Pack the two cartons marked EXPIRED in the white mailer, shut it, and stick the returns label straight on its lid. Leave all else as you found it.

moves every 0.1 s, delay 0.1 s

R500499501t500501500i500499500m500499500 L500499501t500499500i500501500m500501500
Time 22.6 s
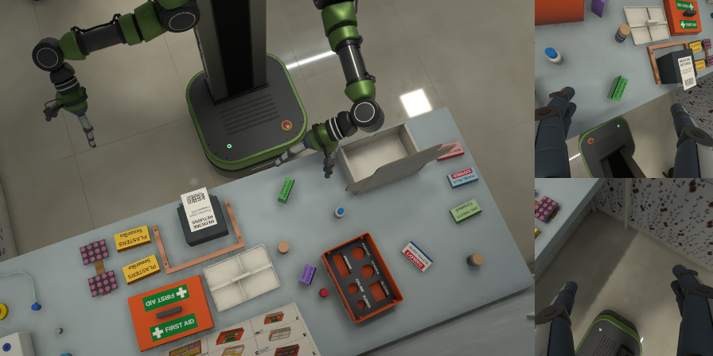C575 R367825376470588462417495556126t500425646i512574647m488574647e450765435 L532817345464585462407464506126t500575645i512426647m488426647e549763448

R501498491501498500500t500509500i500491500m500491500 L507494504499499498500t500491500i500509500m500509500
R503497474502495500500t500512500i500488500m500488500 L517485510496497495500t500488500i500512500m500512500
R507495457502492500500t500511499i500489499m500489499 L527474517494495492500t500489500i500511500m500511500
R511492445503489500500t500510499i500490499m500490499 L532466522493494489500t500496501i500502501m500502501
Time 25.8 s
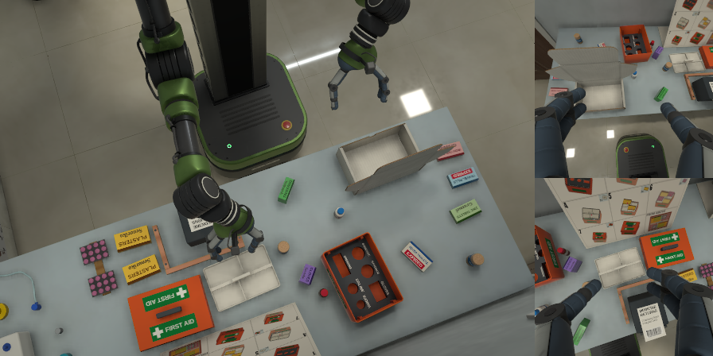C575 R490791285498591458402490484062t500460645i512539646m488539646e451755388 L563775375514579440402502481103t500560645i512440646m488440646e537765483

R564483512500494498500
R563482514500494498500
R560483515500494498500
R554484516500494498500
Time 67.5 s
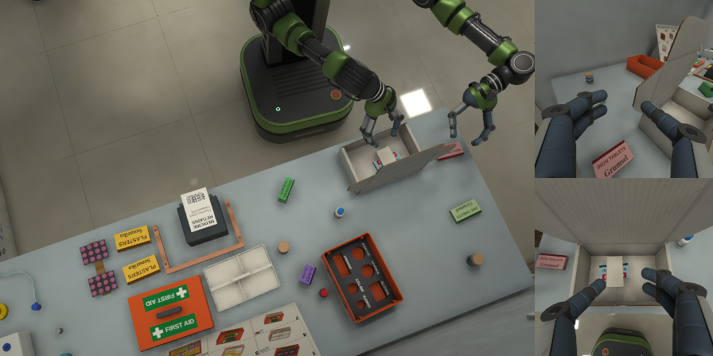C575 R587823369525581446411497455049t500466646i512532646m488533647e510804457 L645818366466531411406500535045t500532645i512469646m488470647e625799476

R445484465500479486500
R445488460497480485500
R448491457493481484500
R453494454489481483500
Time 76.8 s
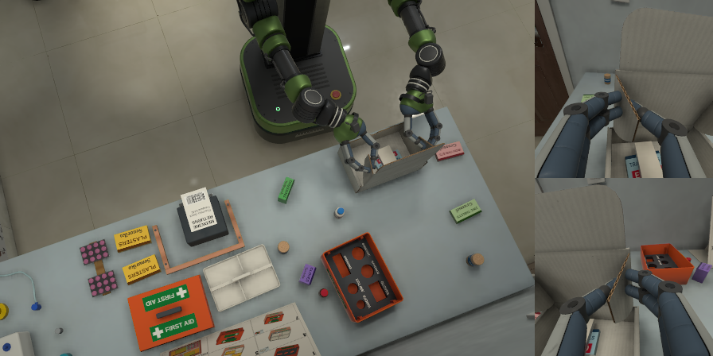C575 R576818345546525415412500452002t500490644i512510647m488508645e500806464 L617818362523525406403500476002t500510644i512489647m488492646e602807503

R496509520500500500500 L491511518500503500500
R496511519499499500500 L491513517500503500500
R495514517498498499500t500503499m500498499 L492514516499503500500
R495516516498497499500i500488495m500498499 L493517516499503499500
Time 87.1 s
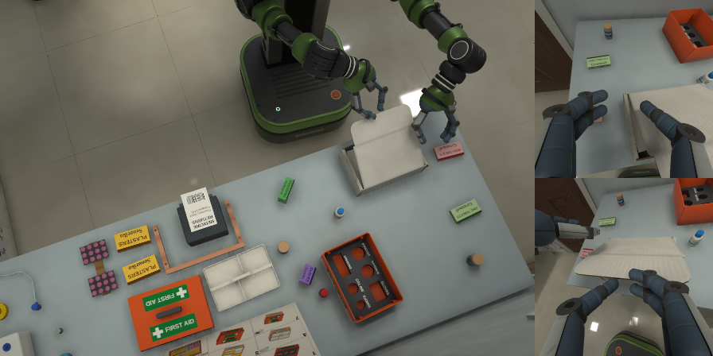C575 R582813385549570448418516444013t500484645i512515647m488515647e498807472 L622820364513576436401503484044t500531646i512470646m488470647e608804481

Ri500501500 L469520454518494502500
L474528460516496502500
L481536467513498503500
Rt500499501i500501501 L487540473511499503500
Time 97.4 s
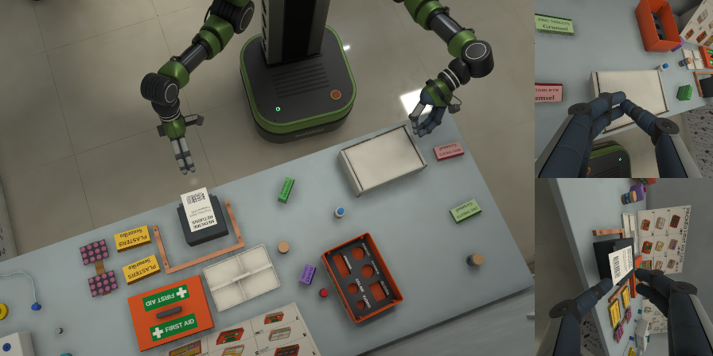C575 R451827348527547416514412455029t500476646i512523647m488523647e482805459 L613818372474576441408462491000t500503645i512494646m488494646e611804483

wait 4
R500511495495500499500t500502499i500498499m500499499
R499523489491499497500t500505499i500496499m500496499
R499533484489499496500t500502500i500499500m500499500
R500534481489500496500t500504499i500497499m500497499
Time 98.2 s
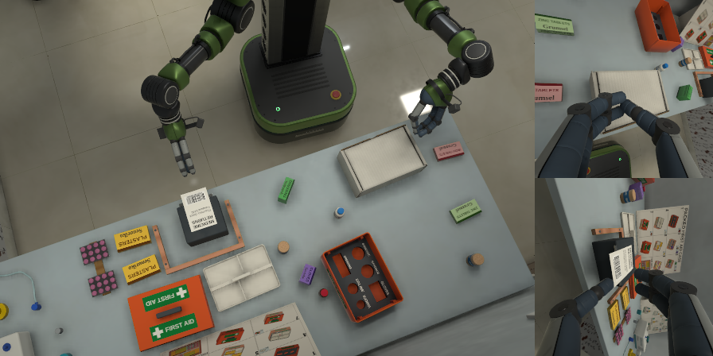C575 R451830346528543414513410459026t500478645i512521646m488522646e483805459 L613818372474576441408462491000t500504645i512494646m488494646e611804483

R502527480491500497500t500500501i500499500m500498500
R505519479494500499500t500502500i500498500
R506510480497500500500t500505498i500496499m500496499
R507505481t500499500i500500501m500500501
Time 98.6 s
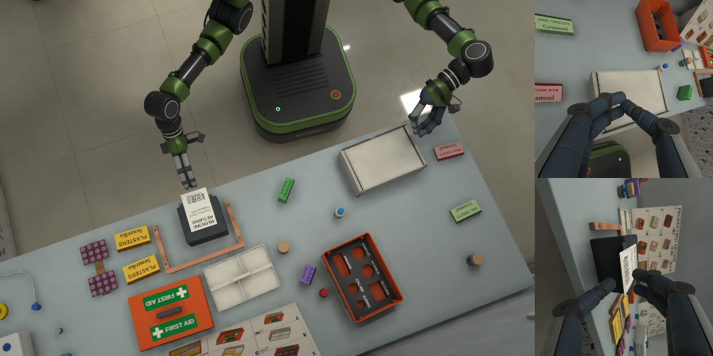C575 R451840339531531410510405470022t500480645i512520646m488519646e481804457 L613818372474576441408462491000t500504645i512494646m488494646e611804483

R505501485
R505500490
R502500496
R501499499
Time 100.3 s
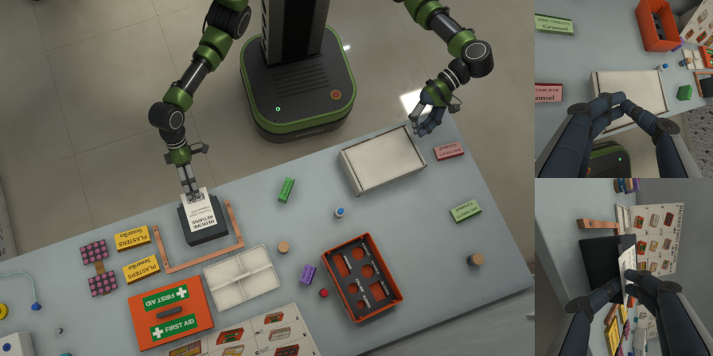C575 R453840332530531410510405471000t500492646i512509647m488508647e480803453 L613819372474576441408462491000t500504645i512494646m488494646e611804483

R498461508t500509495i500490496m500493496
R498453509
R502448510499498500500m500493497
R518459512499493503500
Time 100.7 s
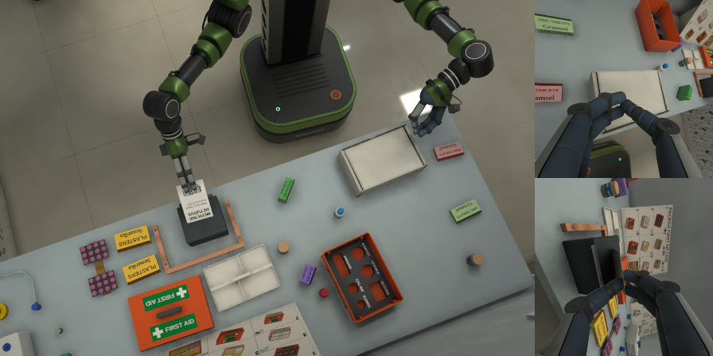C575 R453826335529531410510405470000t500493645i512506646m488506646e481803454 L613818372474576441408462491000t500504645i512494646m488494646e611804483

R537476514498487507500
R553493517497483509500
R560501519497480510500
R562504519497479510500
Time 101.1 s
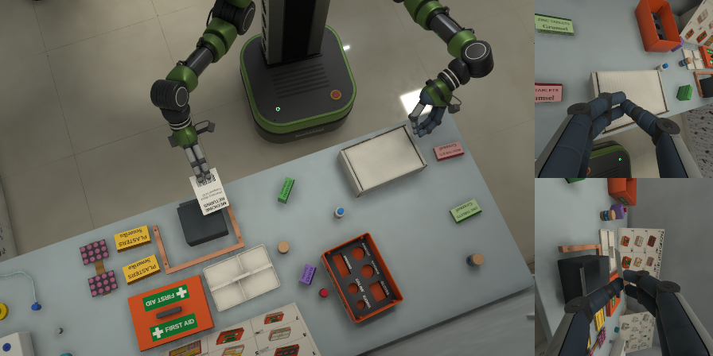C575 R466818340540532414522406475000t500493645i512506646m488506646e484805457 L613819372474576441408462491000t500504645i512494646m488494646e611804483

R563502518497478509500
R563500515497478507500
R564497514497477505500
R564495513498477504500
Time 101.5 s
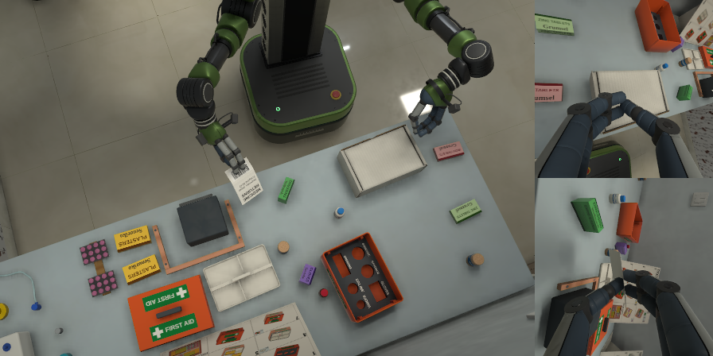C575 R489819346558535426537408486000t500493645i512506646m488506646e489806463 L613818372474576441408462491000t500504645i512494646m488494646e611804483

R564493514498477503500
R563492514498477502500
R563491515498477502500
R563491514499476501500
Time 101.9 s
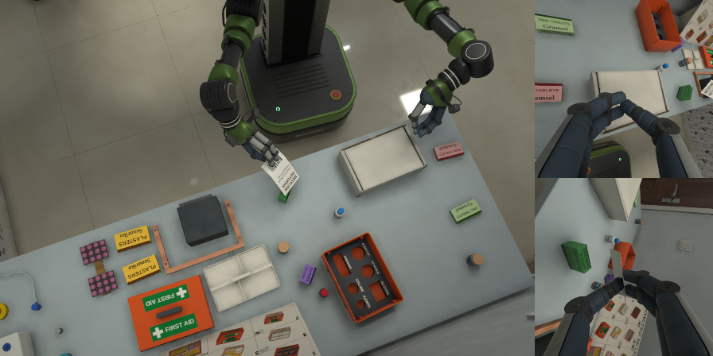C575 R512817350575536444543410499000t500493645i512506646m488506646e491806463 L613818372474576441408462491000t500504645i512494646m488494646e611804483

R564493513500476502500
R565496511501476502500
R565498509502476503500
R566501505504476503500
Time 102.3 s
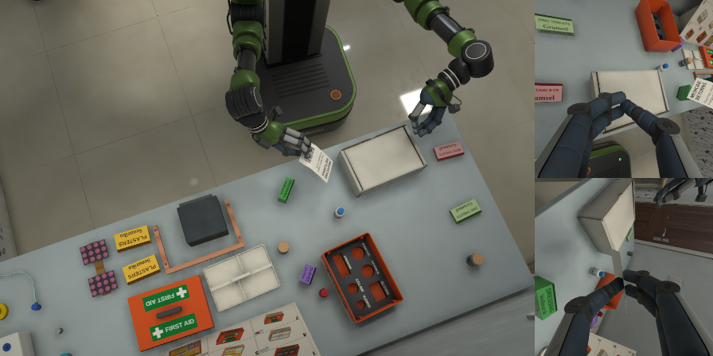C575 R536816355587538468543411512000t500493645i512506646m488506646e494805458 L613818372474576441408462491000t500504645i512494646m488494646e611804483

R566502502506477504500
R566503499507478505500
R566502497508479506500
R567500498508480507500
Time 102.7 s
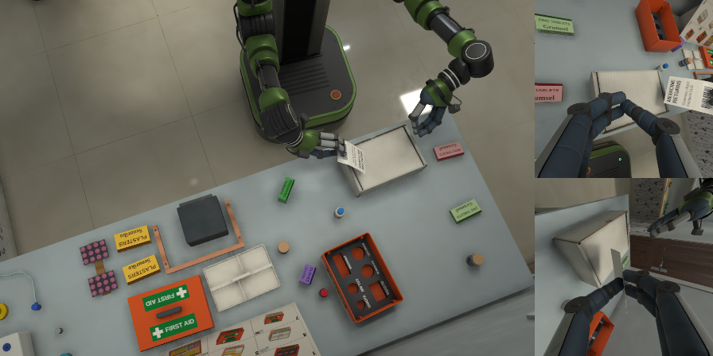C575 R560817356590544497544412518000t500493645i512506646m488506646e500801445 L613818372474576441408462491000t500504645i512494646m488494646e611804483

R567497501509480508500
R564495505508481508500
R558497508507483509500
R537509507504488508500
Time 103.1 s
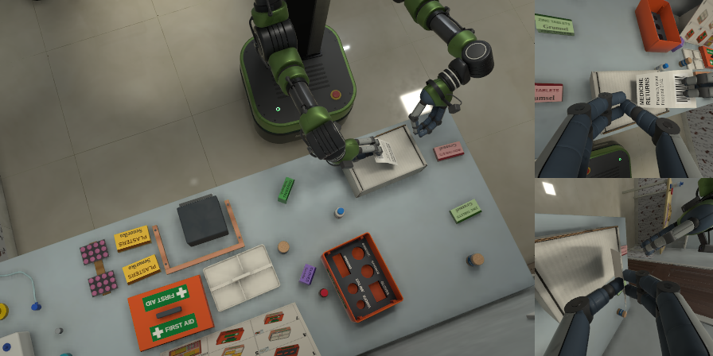C575 R583816356583551523547414520000t500493645i512506646m488506646e513791428 L613819372474576441408462491000t500504645i512494646m488494646e611804483

R515523503501494507500 L499500500
R496530498499498506500 L494508493
R487530496498500506500 L488517486
R485527494498500505500 L484525480
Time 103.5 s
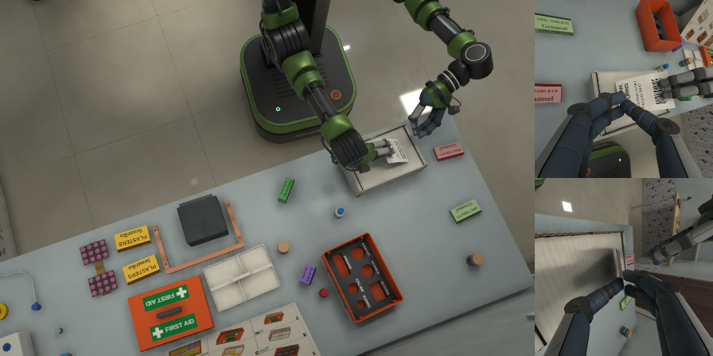C575 R589824357576557531553418522000t500493645i512506646m488506646e520785422 L612820370474576441408462491000t500504645i512494646m488494646e611804483

R485525495498500505500 L483528479500499499500
R488521496498500504500 L484528482
R491516498 L484527487
R495510500 L486521493500500500500
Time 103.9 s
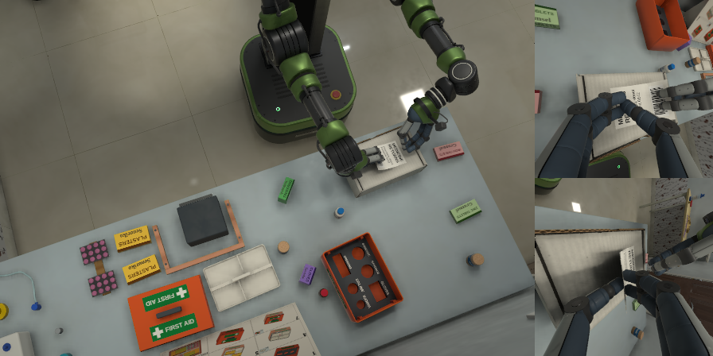C575 R584833355573562530557421524000t500493645i512506646m488506646e519785422 L606830363475577441408463490000t500504645i512494646m488494646e610803480

L490514497
L495506499
L497502500
hold
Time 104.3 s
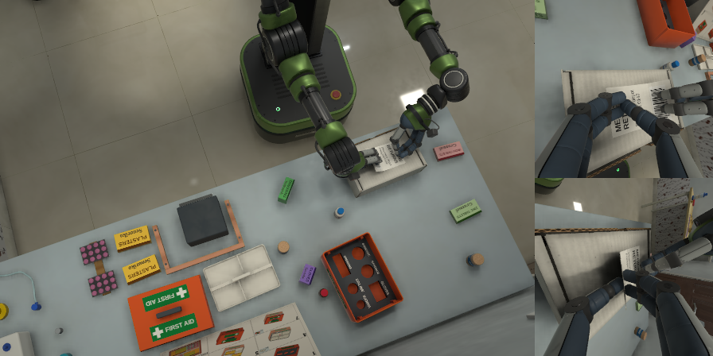C575 R583835355572562530558422524000t500493645i512506646m488506646e518785422 L603835362475577441408463490000t500504645i512494646m488494646e609803479

hold
L500499501
Rt500506498i500494498m500494498 L500500501
Rt500502499i500498499m500498499 L499505501
Rt500499500i500501500m500501500 L498510500
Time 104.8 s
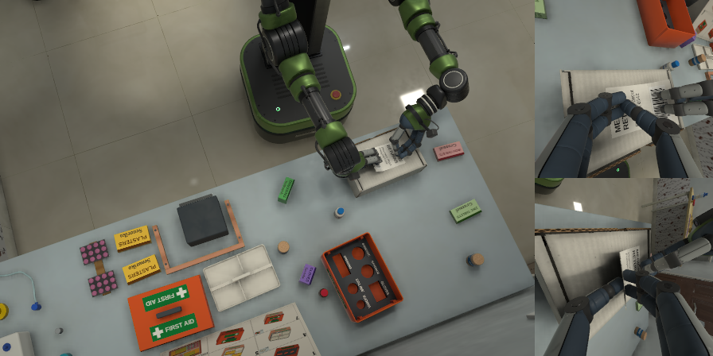C575 R583835355572562530558422524000t500493645i512506646m488506646e518785422 L603836361475577441408463490000t500504645i512494646m488494646e609803479

R500499501t500498500i500502500m500503500 L498510500
R501499501t500497500i500504500m500504500 L499507501
R502499502t500496500i500505500m500505500 L499506501
R503499502t500492500i500507500m500506500 Lm500498501
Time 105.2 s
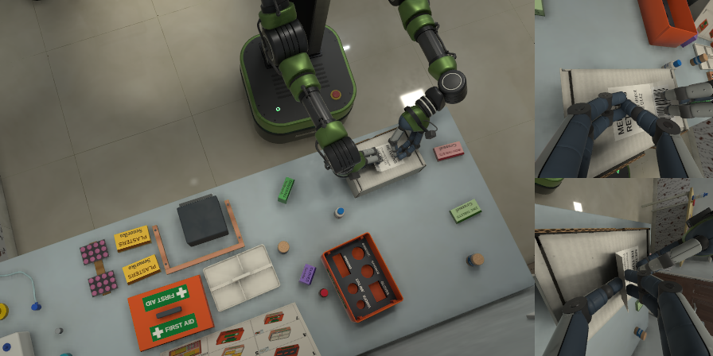C575 R584835355572562530558422524002t500490645i512509646m488509646e519785422 L603838361475576440408462491000t500505645i512494646m488498645e609803479

Rt500492500 Lt500497499
Rt500493500 L499505502500500500500
Rt500494501m500502501 Lt500498499m500497502
Lm500496502
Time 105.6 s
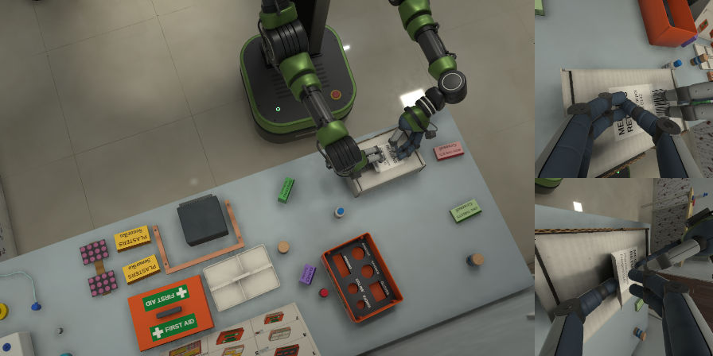C575 R584835355572562530558422524014t500483644i512514646m488514646e519785422 L603838361475576440408462491000t500505645i512494646m488498644e609803479

hold
Rt500498501 L499503501
R500501500 L499495501
R501502500t500500502 L497486501
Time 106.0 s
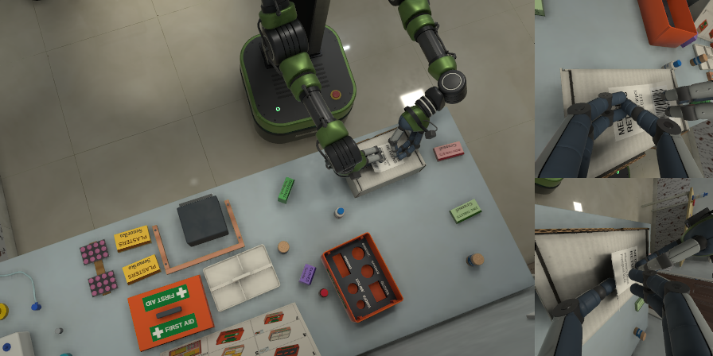C575 R584835355572562530558422524017t500481645i512515646m488515647e519785422 L603838361475576440408462491000t500505645i512494646m488498644e609803479

Rt500501501 L488484497
Rt500502501i500501501 L479489493
Rt500501500 L478499492
Rt500502500 L483507494
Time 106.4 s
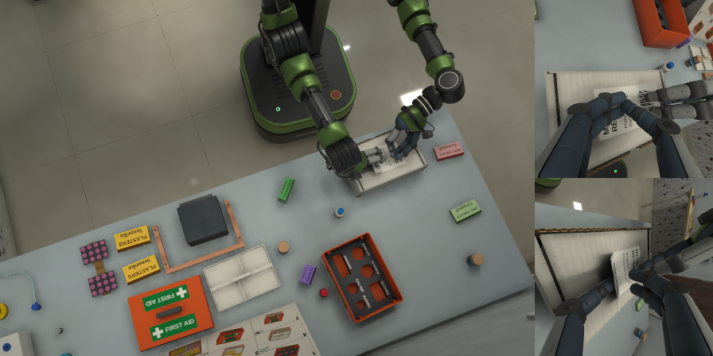C575 R585836355572562530558422524017t500481647i512515647m488515647e519785422 L598834360475577441408462491000t500504644i512494646m488494646e608803479

R499499501t500502499 L492514497
R499499501 L497517500
R498498501t500501499 L500512501m500501500
R497498500i500501500 Lt500497499i500502499
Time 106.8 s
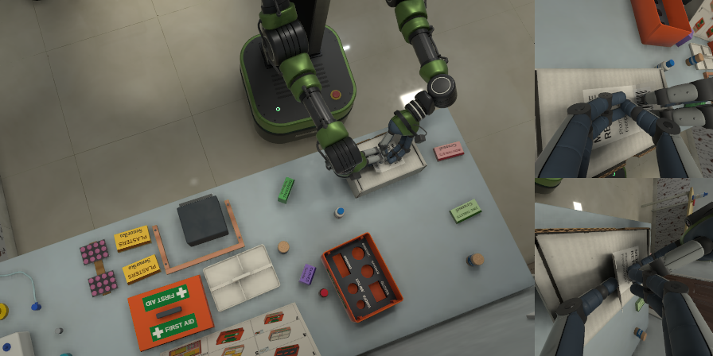C575 R584835355572562530558422524014t500483646i512515647m488515647e519785422 L596838358475576440408462491000t500504644i512494646m488497644e607803478

R496498499 Lm500498501
R496498498t500501499 Lt500497499i500502500m500496502
Lt500498499i500501500m500495502
R497498499
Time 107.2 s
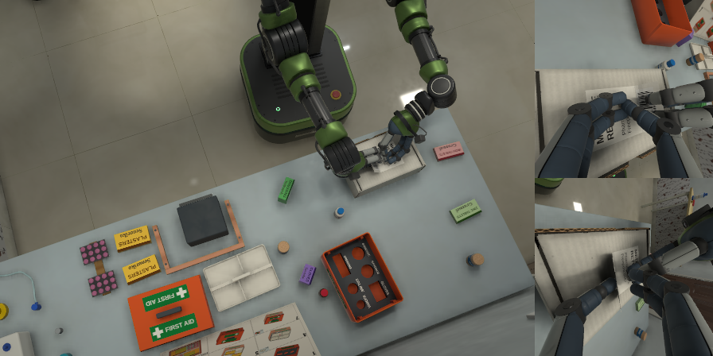C575 R583835355572562530558422524017t500482646i512516647m488515647e519785422 L596838358475576440408462491000t500505645i512495646m488500643e607803478

Rt500503499 Lt500498499m500494503
Lt500498499
R498497500t500504499
Lt500498499m500493503
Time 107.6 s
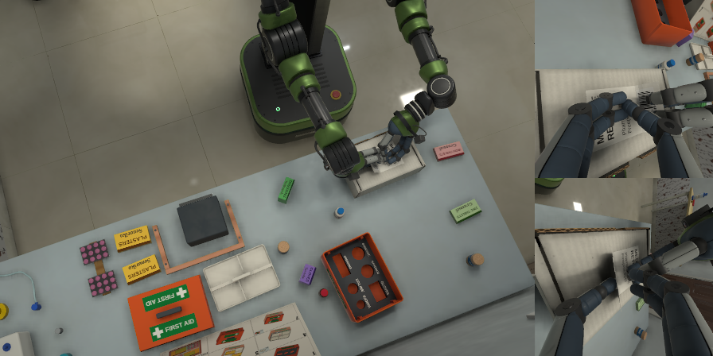C575 R583835355572562530558422524016t500482646i512516647m488515647e518785422 L595838358475576440408462491000t500506645i512495646m488500643e607803478

R497498499
Rt500504498 Lt500498499
Lt500499499
hold
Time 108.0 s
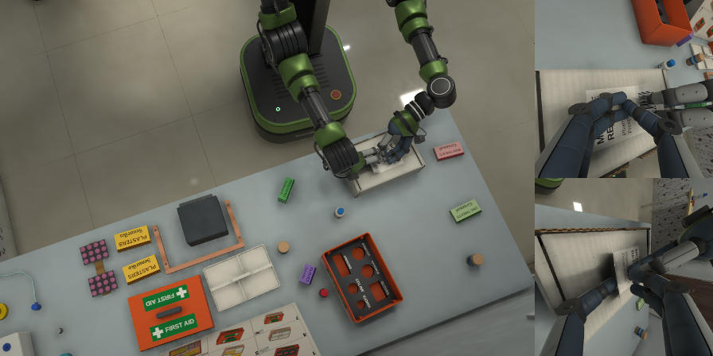C575 R583835355572562530558422524015t500483646i512516647m488515647e518785422 L595838358475576440408462491000t500506645i512495646m488500643e607803478

Lm500492503
R498497500
hold
hold
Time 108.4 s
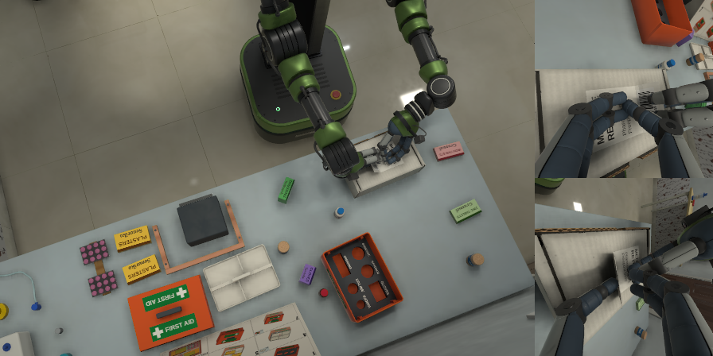C575 R582835355572562530558422524015t500484645i512516647m488515647e518785422 L595838358475576440408462491000t500506644i512495646m488500642e607803478

Lt500499500
Rt500500501
Rt500498501 Lm500492504
R495498499t500489501i500508500m500508500 L500503502
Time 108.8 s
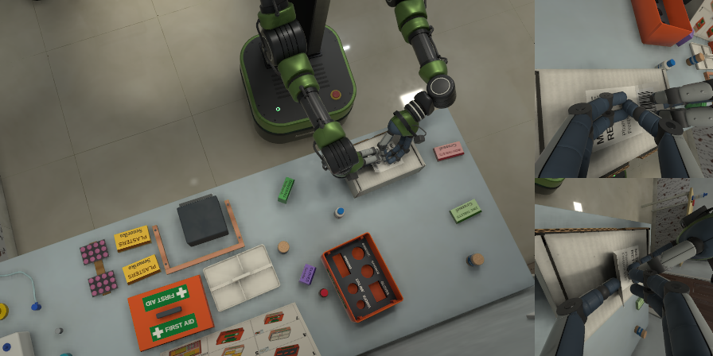C575 R582835354572562530558422524013t500485645i512516647m488515647e518785422 L595838358475576440408462491000t500507644i512495646m488500642e607803478

R485494496t500486501i500512500m500513500 L500500502
R474489494500501500500t500489500 L500494502
R465483493500502500500t500494500 L500487502t500500499m500492503
R459482496500505498500 L491484498
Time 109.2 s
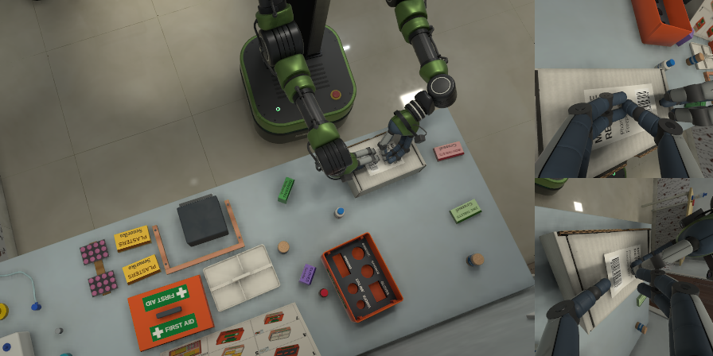C575 R576832353573562529558422523037t500472646i512526647m488527647e516786422 L595837358475576441408462490000t500506644i512495646m488495645e607803478

R456483500500510496500 L475487491t500498499i500501500m500499500
R455486504501514493500 L467495488t500494497i500504498m500505498
R456488505501517492500 L471504490t500492497i500506498m500507498
R457490505501518492500 L483510494m500506498
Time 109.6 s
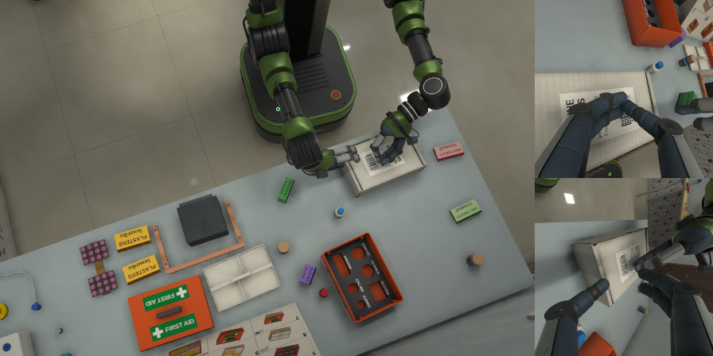C575 R561827352579558519556419516039t500471646i512528647m488528647e508791426 L588834355475577441408462491000t500504643i512496645m488494645e606802476

R458491506502518492500 L493514498t500500501i500501500m500501501
R460491506502517492500 L499512500t500502501i500499500m500499501
R461491506501516492500
R467493506501514493500
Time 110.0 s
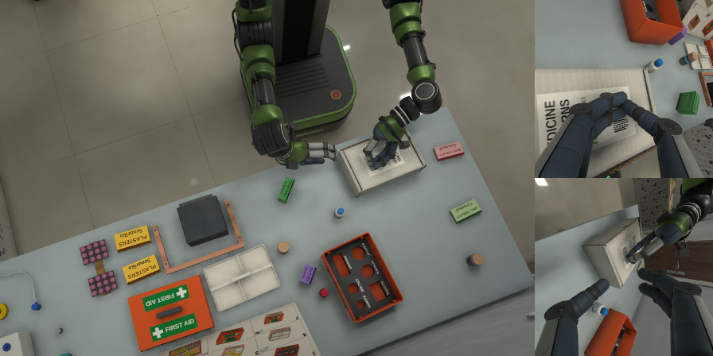C575 R546823353587550502550413503040t500471646i512528647m488528647e499797436 L585838354475576440408462491000t500505644i512496646m488497644e605802475

R475495504501511494500
R485497502501507496500
R493498501
R498499501500501500500
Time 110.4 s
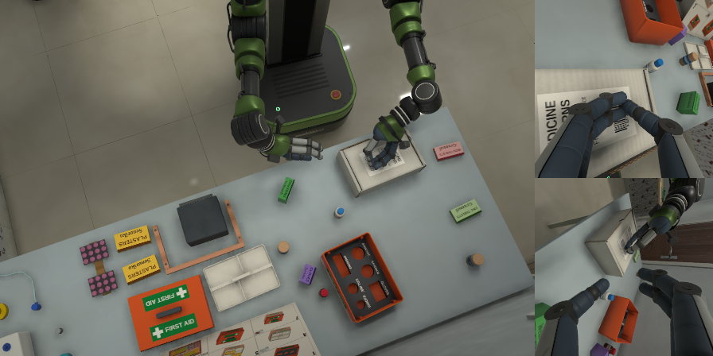C575 R538821354589544491544410496040t500471646i512528647m488528647e495801443 L585838354475576440408462491000t500506644i512495646m488497644e605802475

hold
hold
L500488503
L502473506500500499500t500506501i500494501m500490502
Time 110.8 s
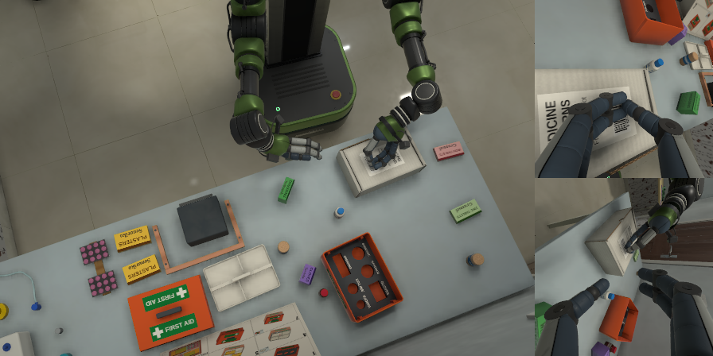C575 R538821354589544491544410496040t500471646i512528647m488528647e495801443 L585838354475576440408462491000t500506644i512495646m488497644e605802475

L509463516500499496500t500519502i500483501m500481502
L516465528500498492500t500526501i500478501m500477501
L522472539500497490500i500481500m500481500
L525478544500497488500i500488500m500489500
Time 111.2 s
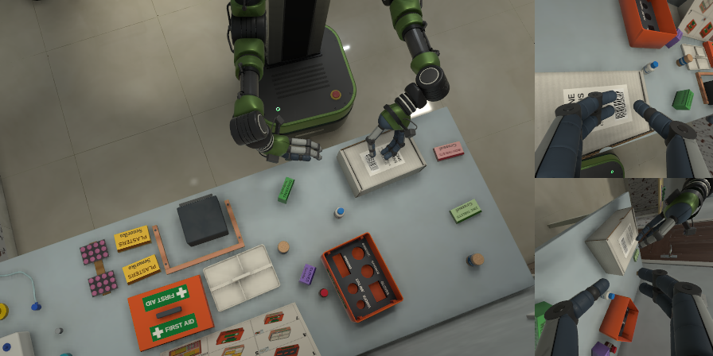C575 R538821354589544491544410496040t500471646i512528647m488528647e495801443 L588827360481578440406468489031t500526646i512478647m488477647e605803479

L526481546500497487500t500503500
L526483546500497487500
L526483546500497487500
L526484545500497487500
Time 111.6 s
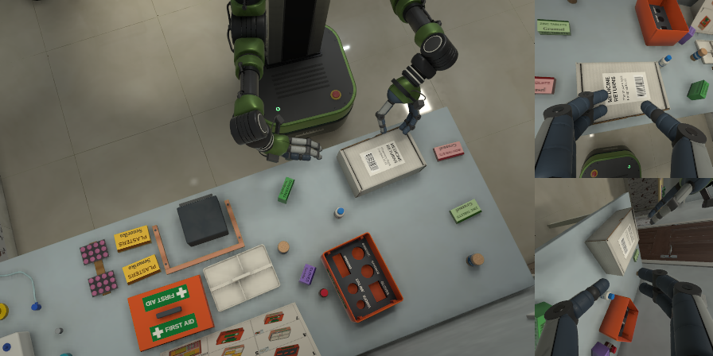C575 R538821354589544491544410496040t500471646i512528647m488528647e495801443 L598820376495579439403483486045t500532646i512470647m488470647e604806491

L524485542500498488500
L521487537500498489500t500499500
L516490527500498492500
L510493518500499495500
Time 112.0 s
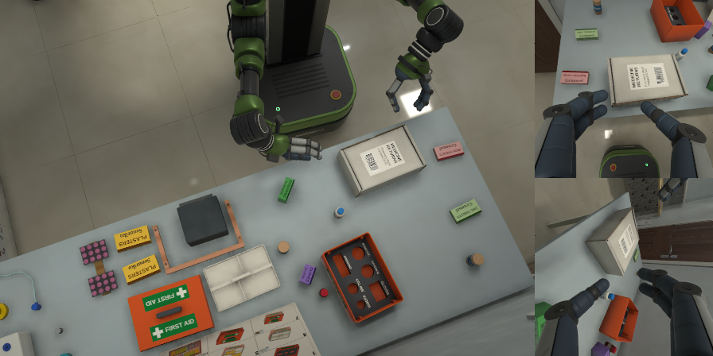C575 R538821354589544491544410496040t500471646i512528647m488528647e495801443 L607815390508579439402497483045t500532646i512470647m488470647e602807502

hold
L502499504
hold
hold
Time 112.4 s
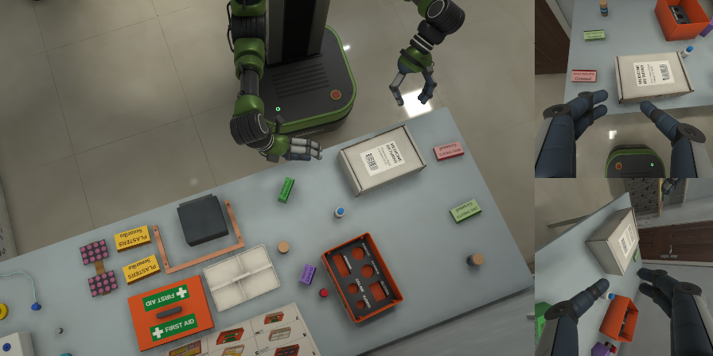C575 R538821354589544491544410496040t500471646i512528647m488528647e495801443 L609814393510579439402500483044t500531646i512470647m488470647e601807506

hold
hold
hold
hold
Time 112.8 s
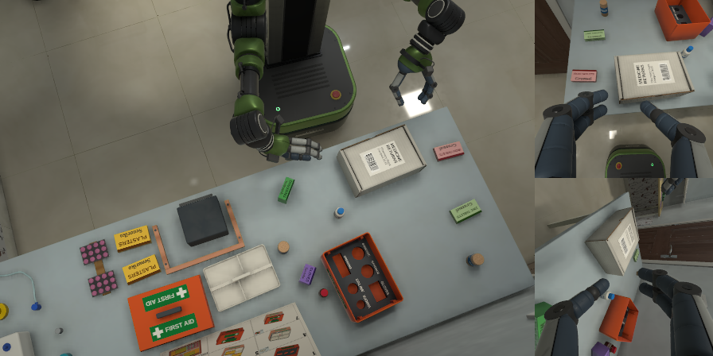C575 R538821354589544491544410496040t500471646i512528647m488528647e495801443 L609814393510579439402500483044t500531646i512470647m488470647e601807506

hold
hold
hold
hold
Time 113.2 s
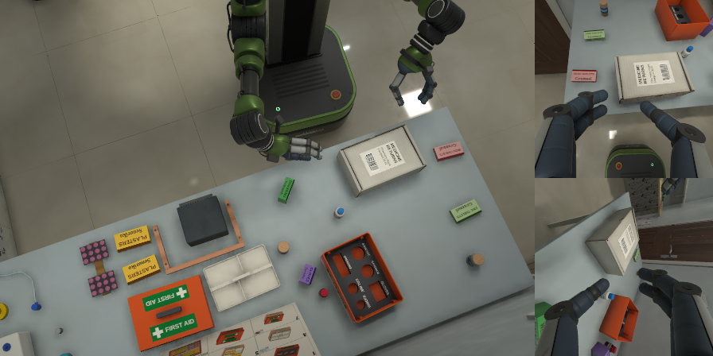C575 R538821354589544491544410496040t500471646i512528647m488528647e495801443 L609814393510579439402500483044t500531646i512470647m488470647e601807506

done
